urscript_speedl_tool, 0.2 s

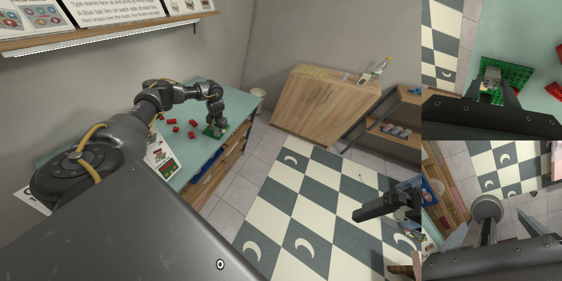R 329 284 35, 0 100 0, 77 0 -64, 110. L 48 592 623, 10 98 18, -87 0 49, 40. Base. Head 40 47. Camera 637, 1 74 67, 100 -1 0

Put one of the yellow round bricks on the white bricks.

speedl(in_tool([0.000, 0.000, 0.000, 0.00, 0.00, 0.00]), a=5) # right
rq_move(0) # right
speedl(in_tool([0.000, -0.002, -0.009, 0.00, 0.00, 0.00]), a=5) # left
rq_move(150) # left
set_base([0.000, 0.000, 0.00])
set_head([0.00, 0.00])
